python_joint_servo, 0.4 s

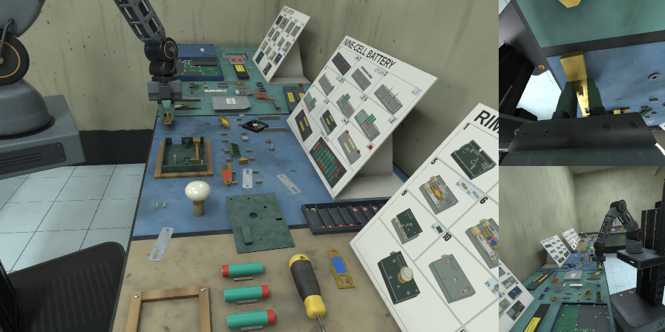R joints -9 32 120 -21 36 -44, 433 20 827, -6 -22 -97, 94 -33 1, 20. Torso joints 479. Base. Camera 135 -906 1225, 47 72 -51, 85 -52 4
arm.servo_j([-0.157, 0.558, 2.086, -0.359, 0.625, -0.771])
arm.gripper.move(0.020)
torso.move(0.479)
base.move(0.000, 0.000, 0.000)

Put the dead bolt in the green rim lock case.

arm.servo_j([-0.034, 0.430, 2.158, -0.301, 0.634, -0.943])
arm.gripper.move(0.000)
